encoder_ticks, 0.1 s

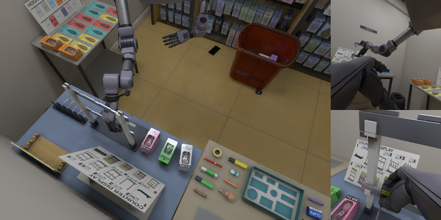R joints 40 -6 68 -9 -60 40, 740 -212 191, 28 32 -90, 86 -50 9, 20, tips 15 29 124, 22 64 125, 5 64 125, -12 43 58, -28 40 52. L joints -60 14 138 100 -60 -55, 81 39 142, -16 -87 -46, -76 41 -50, 96, tips 15 12 123, 26 -105 124, 5 -106 125, -16 -106 122, -40 -102 103. Torso joints 517. Base. Camera 1135 -5 1072, -48 1 -88, 3 100 -1
2508,1981,2817,1941,1364,2505,20,15,29,124,22,64,125,5,64,125,-12,43,58,-28,40,52,1366,2208,3618,3187,1365,1422,96,15,12,123,26,-105,124,5,-106,125,-16,-106,122,-40,-102,103,517,0,0,2048

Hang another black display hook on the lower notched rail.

2507,1981,2821,1941,1361,2505,23,15,28,124,23,66,125,5,66,125,-12,42,63,-28,39,56,1366,2208,3618,3187,1365,1422,96,15,12,123,26,-105,124,5,-106,125,-16,-106,122,-40,-102,103,517,0,0,2048
